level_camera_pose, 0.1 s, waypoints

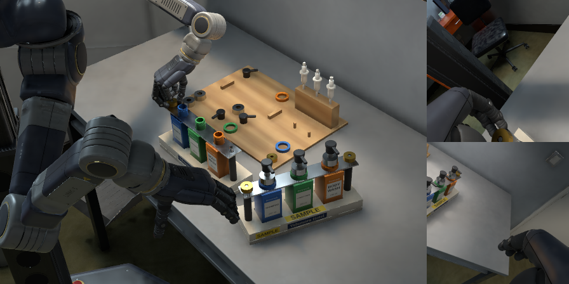R -90 776 763, 0 100 0, 92 0 38, 96, tips 15 -12 123, 21 106 124, 4 106 125, -13 107 122, -28 104 102. L -184 1017 1445, 0 100 0, 97 0 25, 20, tips 16 -29 124, 23 -65 125, 6 -65 125, -9 -40 59, -21 -39 53. Base. Camera 1160, -5 63 78, 100 7 0
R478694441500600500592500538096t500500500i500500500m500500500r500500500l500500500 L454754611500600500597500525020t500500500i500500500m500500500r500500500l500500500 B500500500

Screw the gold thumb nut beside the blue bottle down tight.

R477694441500600500593500537096 L454754611500600500600500492025t500502500i500496500m500497500r500500501l500500501 B500499500
